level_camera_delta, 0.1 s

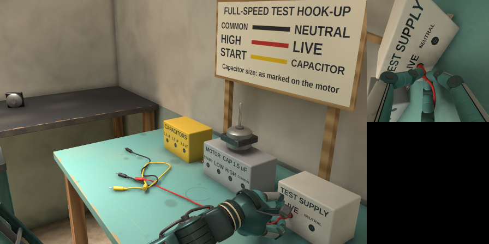R 218 462 661, 73 50 47, -42 87 -27, 1, tips 0 -17 151, 4 2 152, -5 3 152. Base. Camera 1341, 0 32 95, 100 0 0

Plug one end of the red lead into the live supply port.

R501500500500500500499t500507496i496498493m504498493 B500500500
